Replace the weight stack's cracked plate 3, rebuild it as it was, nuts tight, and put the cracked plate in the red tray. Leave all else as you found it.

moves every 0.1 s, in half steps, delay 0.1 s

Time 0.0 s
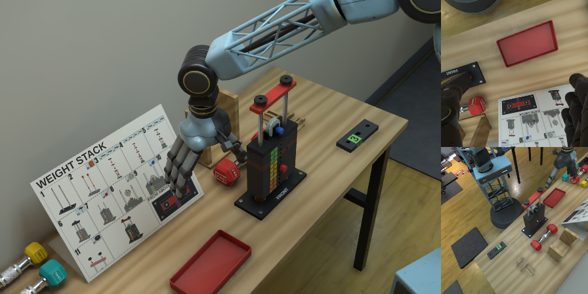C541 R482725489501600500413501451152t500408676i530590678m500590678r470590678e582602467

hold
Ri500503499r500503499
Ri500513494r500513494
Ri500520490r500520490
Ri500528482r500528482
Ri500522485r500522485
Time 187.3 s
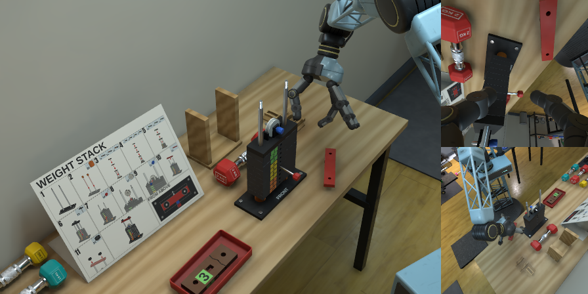C541 R557753562479587456592502460050t500461676i530624658m500534678r470621660e584623498

R544592467547476476500t500501500i500501499m500500501r500504496
R541590467548476479500t500499501m500507502r500503497
R535580473543480483500r500505496
R528562480535484487500m500506501r500503497
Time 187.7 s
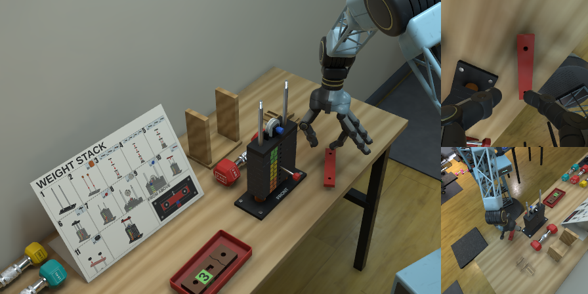C541 R567773557498599485597499477041t500466675i530624658m500530678r470619662e576619488

R518538488526490491500
Rr500505496
R501502496504498498500r500503497
hold
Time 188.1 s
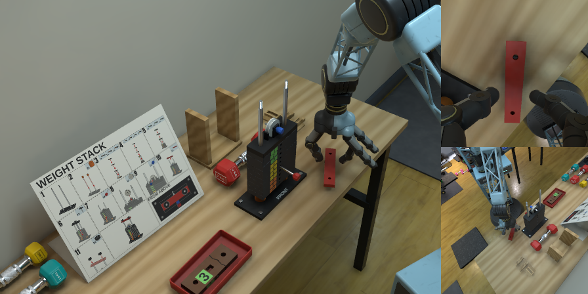C541 R570779555503600499598497482045t500465676i530625657m500533678r470620662e574619485

Rr500505496
R500506500r500503497
R500520500r500506494
R502528501
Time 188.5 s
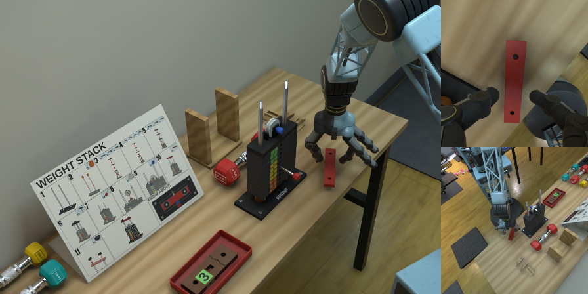C541 R570780555503600499598497483045t500465676i530625657m500533678r470619662e573620486

R502530501r500505496
R502528501t500504500m500496500r500506495
R500524500t500507499i500498501m500490498r500504496
R498516499t500501500i500500499m500499500r500504496
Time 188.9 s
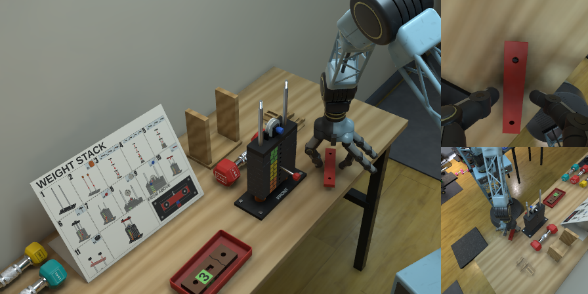C541 R570786555503600499598497483045t500465676i530625657m500533678r470621660e572623488

Rt500504499i500500499m500495499r500502498
Rt500499500i500502499m500502501
Rt500501500m500499500
Rt500504500m500497500
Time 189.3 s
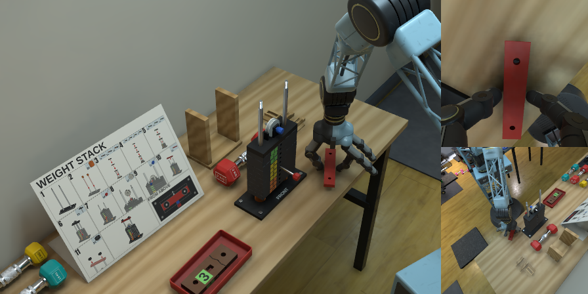C541 R570788555503600499598497483035t500469675i530625656m500527678r470625657e572624489

Rm500496500
Rt500504500m500496500
Rt500504500m500496500
Rt500504499m500493498r500499501
Rt500515495i500497503m500476491r500494505
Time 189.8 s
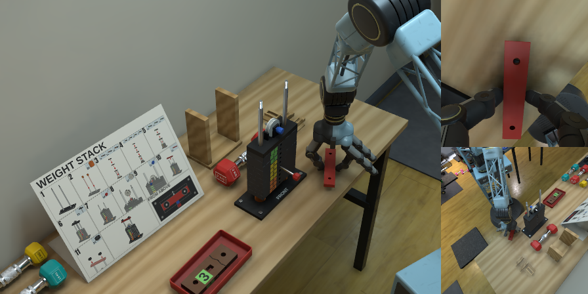C541 R570788555503600499598497483029t500472676i530624657m500525678r470625657e572624489

Rt500525489i500493506m500462481r500493506
Rt500529487i500490508m500458477r500493506
R500500500t500530487m500458477r500492506
Rt500529488i500492506r500492506
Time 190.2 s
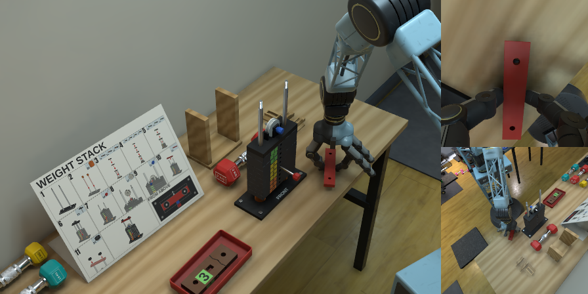C541 R570788555503600499598497483025t500474675i530617664m500522677r470618663e572624489

Ri500492505r500492506
Rt500528488i500492505r500492505
Ri500492505r500492505
R500498500i500492505r500493504
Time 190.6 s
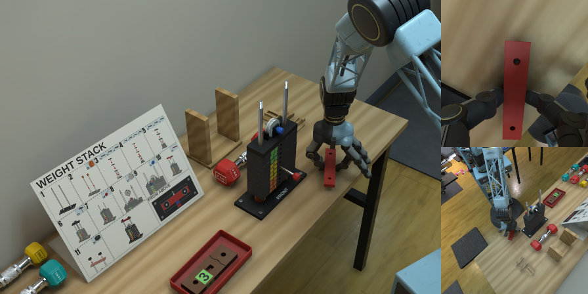C541 R570788555503600499598497483025t500474675i530607670m500523677r470607670e572624489

R500488500i500492504r500492504
R501478498
R501468498r500494503
R500462500i500496502r500494503
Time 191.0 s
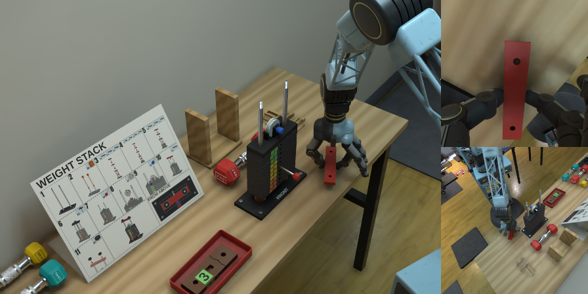C541 R570784555503600499598497483025t500474675i530599675m500523677r470599674e572622487

R499462502
R502470501
R502484501
R500494500
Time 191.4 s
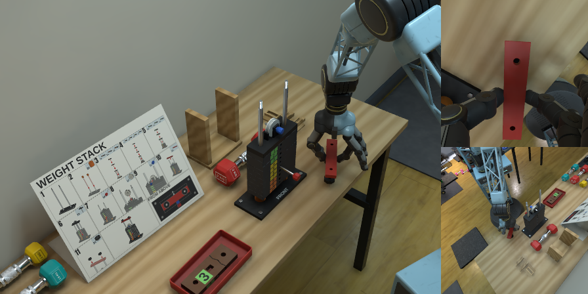C541 R570778555503600499598497483025t500474675i530595676m500523677r470595676e574619484

hold
hold
R501480488500502500500
R501460477500504500500
R500436464500506500500
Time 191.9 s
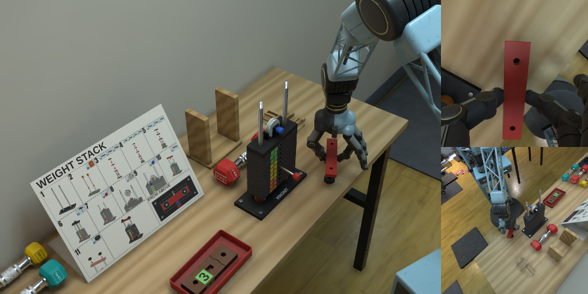C541 R570776554503600499598497482025t500474675i530595676m500523677r470595677e574615481

R499422458500508500500
R495412453500508500500
R492406451500510500500
R487404455498510499500
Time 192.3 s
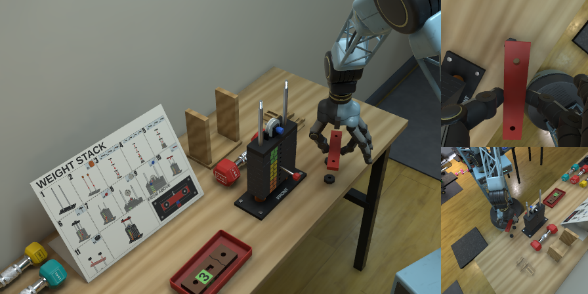C541 R570759545502600500597498476025t500474675i530595676m500523677r470595677e580603465

R481402461498510499500
R476404464498512499500
R472404467498512499500
R466404472498512499500
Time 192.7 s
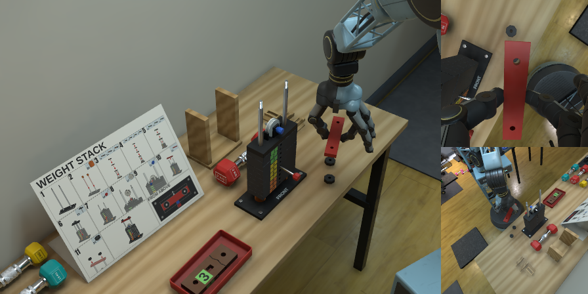C541 R566741537502600500595498469025t500474675i530595676m500523677r470595677e585595453

R460404478498512499500
R452404482498512499500
R446408488498514499500
R438414495498516499500
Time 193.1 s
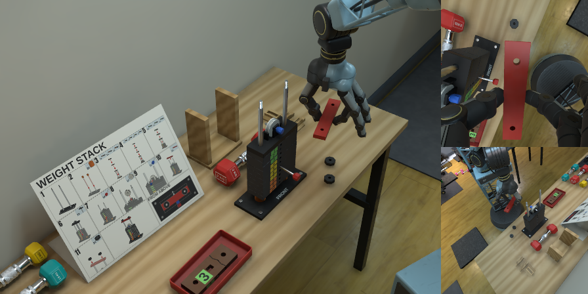C541 R556718532502600499591498459025t500474675i530595676m500523677r470595677e593589440

R431420502497516501500
R424428509499518502500
R418440517500518500500
R418462525500520500500
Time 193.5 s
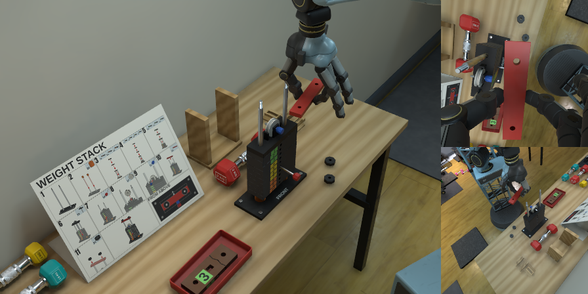C541 R543703532502600499586498449025t500474675i530595676m500523677r470595677e591589438

R422486530499520502500
R440502527499516502500
R460510524500512500500
R479508513
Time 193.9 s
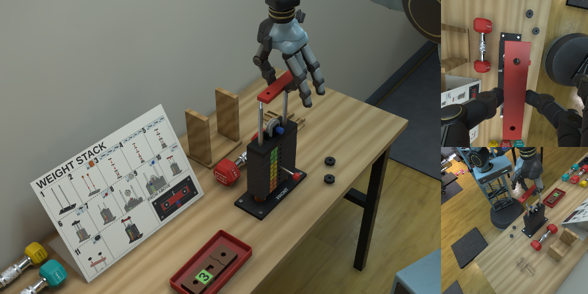C541 R526699538503600498577497436025t500474675i530595676m500523677r470595677e577597443

hold
R500498500501500503500
R503498499
R500502500
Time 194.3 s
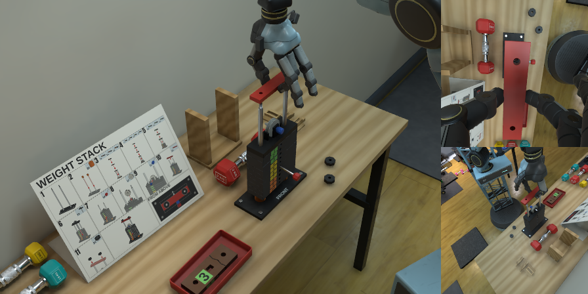C541 R525699539502600498576497435025t500474675i530595676m500523677r470595677e577597443

R500510500
R502520501
R502526501
R502526501
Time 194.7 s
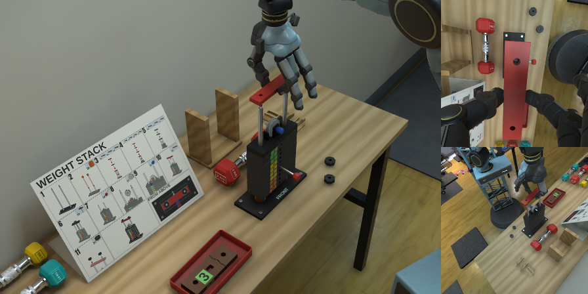C541 R525702539502600498576497435025t500474675i530595676m500523677r470595677e576598444

R501524498
R500522500
R500514500
hold
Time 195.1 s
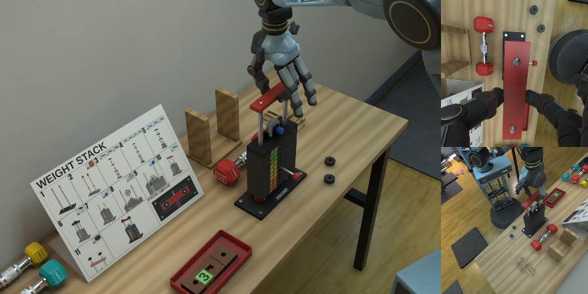C541 R525708539502600498576497435025t500474675i530595676m500523677r470595677e574599445

hold
R502500501
hold
hold
Rt500515495m500477491
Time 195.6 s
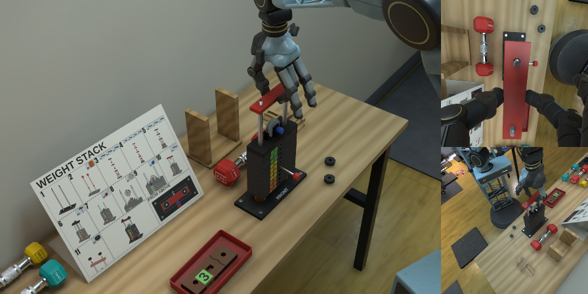C541 R525708540502600498576497435027t500473675i530595676m500524678r470595677e574599445

Rt500501500m500499500
Rt500499500m500501500
hold
Rt500499500
R500502500m500500499
Rt500496500m500503500
Rt500496499m500504500
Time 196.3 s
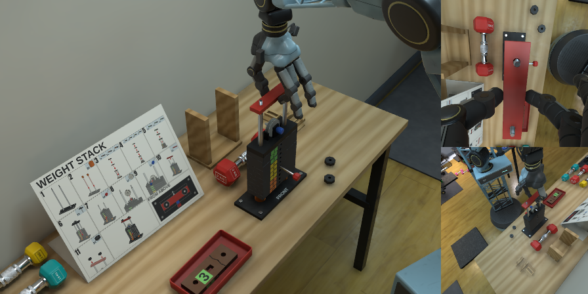C541 R525708540502600498576497435031t500471675i530595676m500526677r470595677e574599445

hold
Rt500499500i500511494m500503500r500511494
Rt500499501i500517491r500517491
Ri500517490r500520489
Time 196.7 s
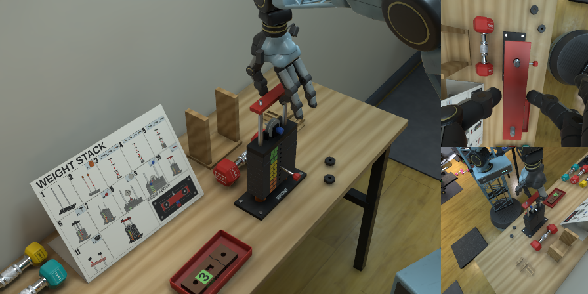C541 R525708540502600498576497435038t500468675i530604672m500529677r470603672e574599445

Ri500516489m500501501r500517488
Ri500511492r500512491
Ri500511491r500510492
R502488501t500499500m500501500
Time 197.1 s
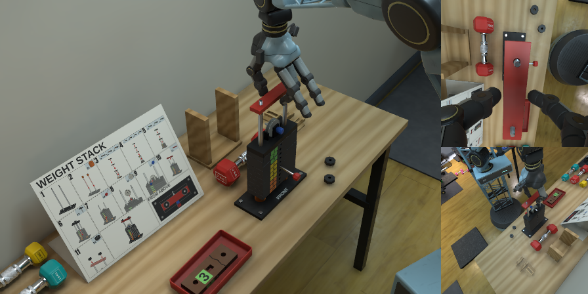C541 R525708540502600498576497435040t500468676i530619662m500531678r470620661e574599445

R502468501r500503497
R515450510i500502498
R534442528t500499500
R557452548i500501499r500503497
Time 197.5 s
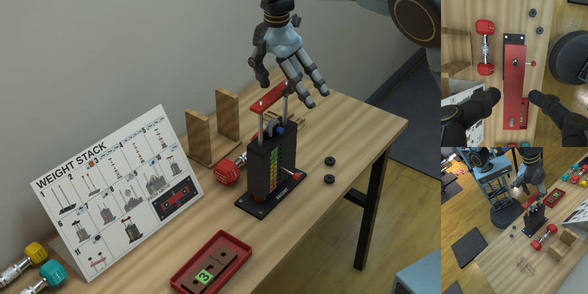C541 R527701541502600498576497435041t500467676i530624658m500531678r470622660e576598444

R571474563
R575504568
R575534565
R566558556500498500500
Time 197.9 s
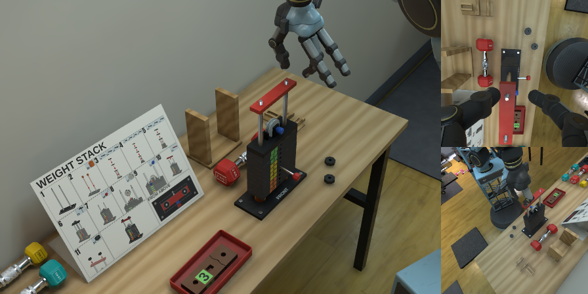C541 R542697554502600498576497435042t500467676i530624657m500531678r470622660e581597450

R555576547500496500500r500504496
R546588536500484500500
R539596529503466499500
R535598523503450499500r500503497
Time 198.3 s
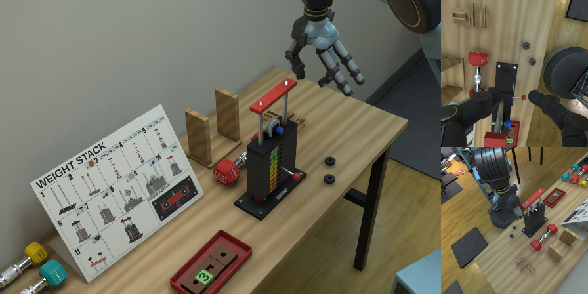C541 R553715563502600497582497442042t500466676i530625657m500531678r470622660e579601460

R529600517503438499500
R527602513503432499500
R526604508503432499500
R525604505503432499500r500503497
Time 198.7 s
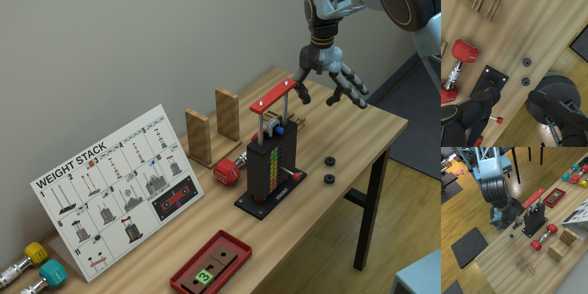C541 R560739567503600499600497492042t500466676i530625657m500531678r470621660e579607473

R522604503502434501500
R524602500502446501500
R527604496503464499500r500503497
R527600492503480499500
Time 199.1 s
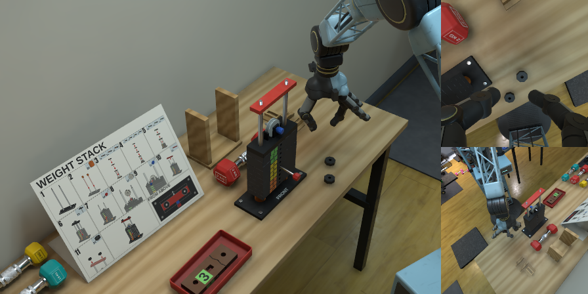C541 R566762568503600500595497531042t500466676i530625657m500531678r470620662e580614484

R527594489502490501500r500503497
R526580491r500503497
R521560490r500503497
R514536493r500503497
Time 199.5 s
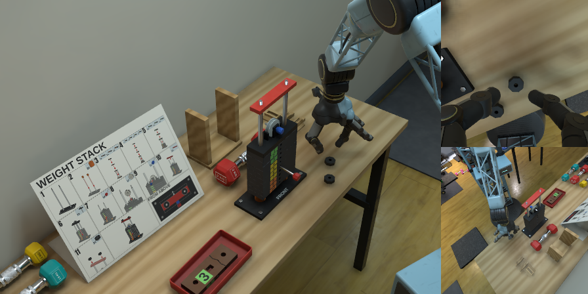C541 R571778566503600501594497535042t500466676i530625657m500531678r470618663e580619491

R507514497
hold
R500500500
Rr500506495
R500508500
R500522500
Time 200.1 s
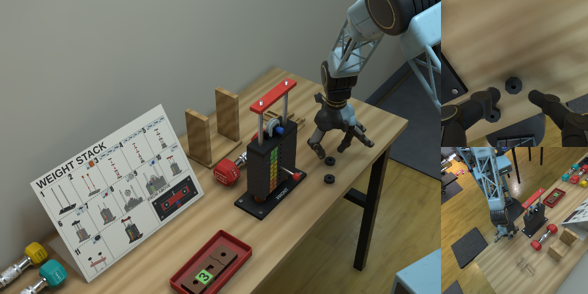C541 R572781565503600501594497535042t500466676i530625657m500531678r470617664e580622493

R500534500r500505496
R500534500r500505496
R500530500m500499500r500506495
R498524499t500503500i500498502m500495499r500503497
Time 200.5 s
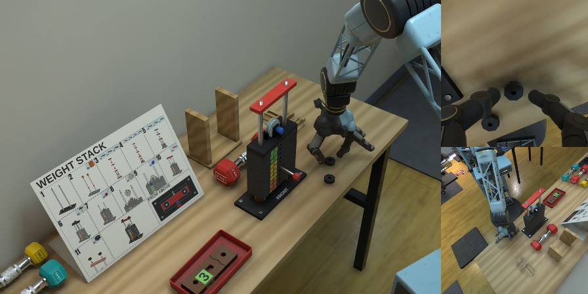C541 R572787565503600501594497535042t500466676i530625657m500531678r470620661e579625496

R498516499t500501500i500501500m500498500r500503497
R500506500500502500500t500501500i500500501m500498500
Rt500504500i500497502m500494499r500498501
Rt500507499i500494505m500489497r500493506
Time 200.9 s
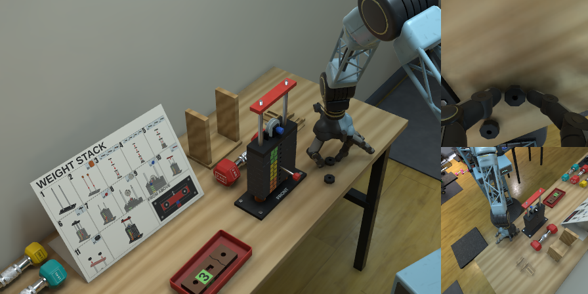C541 R572790565503600501594497535038t500468675i530625657m500529678r470624657e578627498

Ri500492506m500491498r500493506
Rt500508498i500492506m500491497r500492506
Ri500492506m500493498r500492506
R503504499t500508498i500492505m500492498r500492506
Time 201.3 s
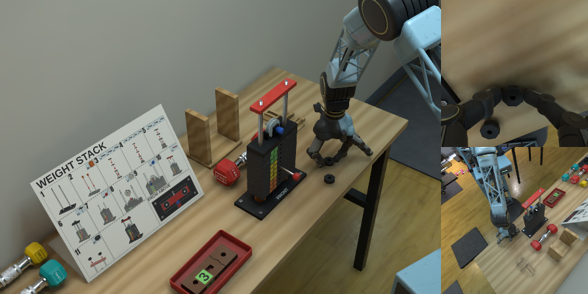C541 R571790565502600501594498534030t500470675i530617663m500523677r470617663e578627498

Ri500492505r500492505
Ri500492505r500492505
R503498499i500492505r500492505
R503486499i500492505m500491497r500492505
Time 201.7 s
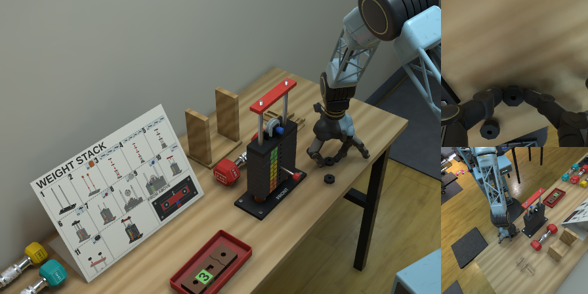C541 R572791565502600501594498534030t500471675i530607669m500523677r470607670e578627498

R500472500i500491504r500492504
R500462500i500492504m500490497r500495502
R500468500
R500484500r500496501
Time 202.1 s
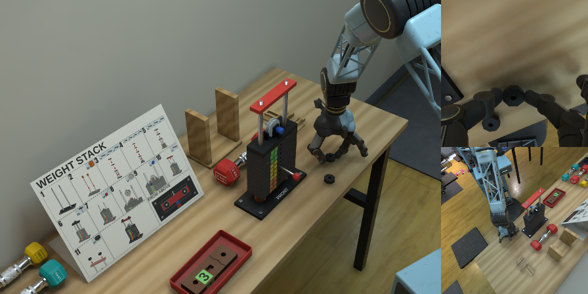C541 R572786565503600501594497534029t500471675i530597675m500524677r470598675e579624495

hold
hold
hold
R501480496500498500500
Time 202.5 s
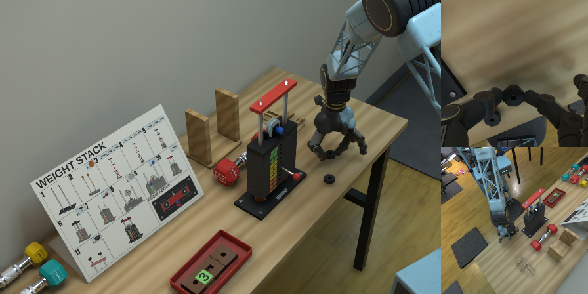C541 R572784565503600501594497534029t500471675i530595676m500524677r470594676e579623494

R498458489500496500500
R496432481500496500500
R494418477500494500500
R491406474500494500500
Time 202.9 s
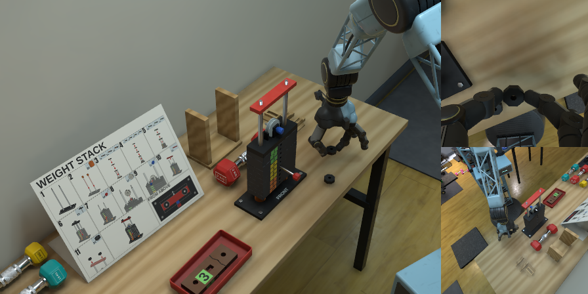C541 R571773562503600501593497537029t500471675i530595676m500524677r470594676e582614486

R490402472500494500500
R487400472498494499500
R483402472498494499500
R482402473498492499500
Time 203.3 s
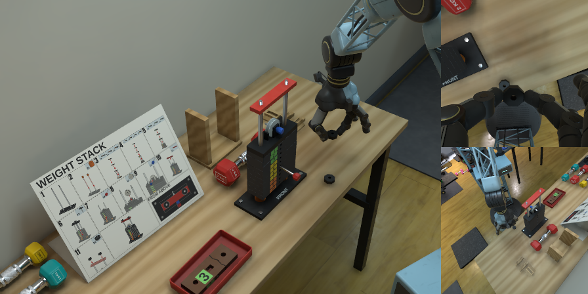C541 R569755557502600502591497540029t500471675i530595676m500524677r470594676e586604475

R477402473498492499500
R475402473498494499500
R472404474498494499500
R470404477498492499500
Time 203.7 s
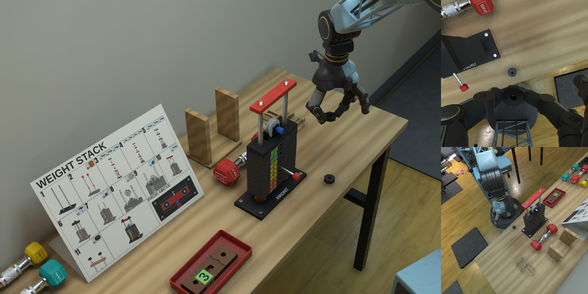C541 R564731551502600502589497545029t500471675i530595676m500524677r470594676e594593459

R466404479498492499500
R460406480498492499500
R453408480498492499500
R444416486498490499500
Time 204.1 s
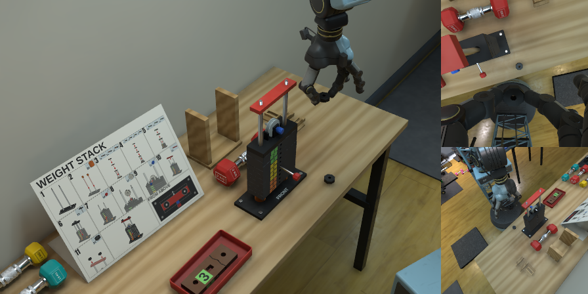C541 R557713547503600502587497550029t500471675i530595676m500524677r470594676e599589452

R435426497500490500500
R424452512499492502500
R421478521497494501500
R434498526
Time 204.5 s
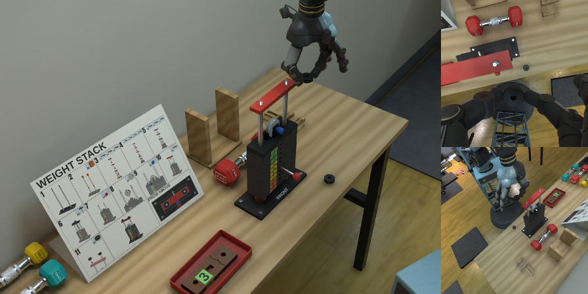C541 R544697546502600503583497555029t500471675i530595676m500524677r470594676e598589450

R454506522500498500500
R478504512
hold
hold
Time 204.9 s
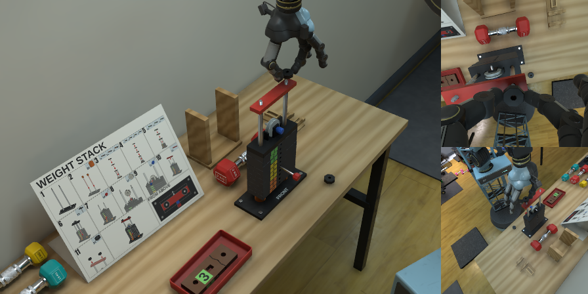C541 R534698550503600502582496557029t500471675i530595676m500524677r470594676e590594455

hold
R502508501
R501516503
R499520502
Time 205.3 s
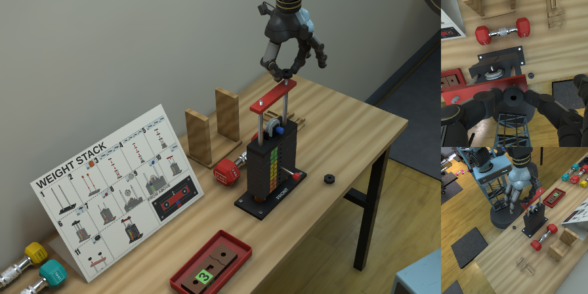C541 R534699550503600502582497557029t500471675i530595676m500524677r470594676e590594455

R500518500500506500500
R501510498500538500500
R500504500500572500500
R500502500500586500500e471510485
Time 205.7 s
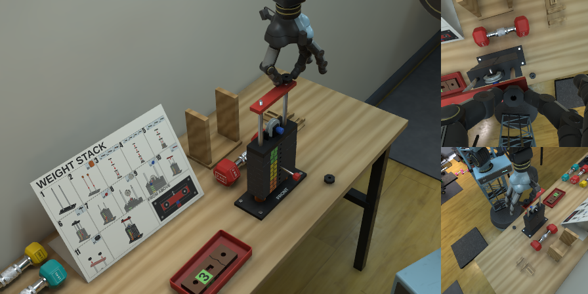C541 R534702550503600501591497540029t500471675i530595676m500524677r470594676e587595455

R500502500499590502500
R500502500499590502500
R500502500500590500500
R500502500500592500500
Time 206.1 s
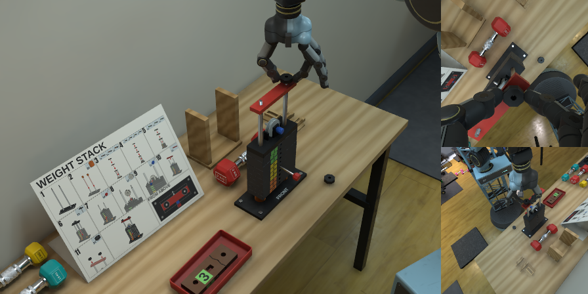C541 R534702550502600499599497483029t500471675i530595676m500524677r470594676e583596453

R500502500500580500500
R499502502498544499500
hold
hold
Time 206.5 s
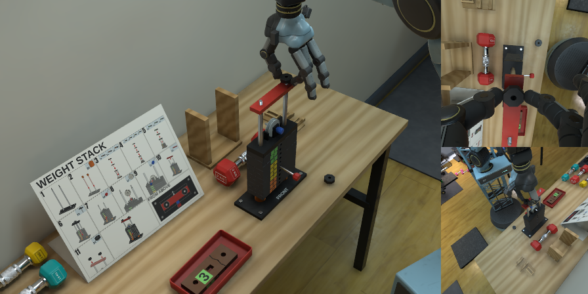C541 R534702550503600498576497435029t500472675i530595676m500524677r470594676e579598451

R500502500
R509502501500496500500t500504499m500494498
R532500507500484500500t500501500m500499500
R551498510500474500500t500500499m500501500
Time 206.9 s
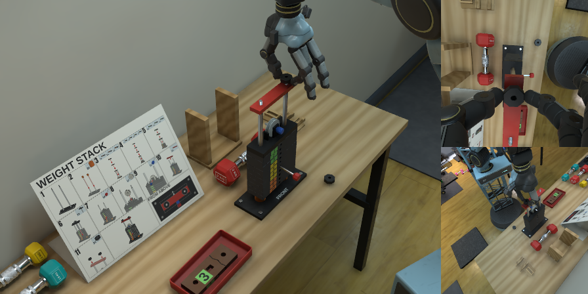C541 R534702550503600498578497437030t500470675i530595676m500523677r470594676e580598451

R560498504500470500500t500502499m500503501
R553500490500470500500t500504499m500504501
R538500475500468500500t500505499
R523500465500468500500t500503499i500504498m500505500r500504498
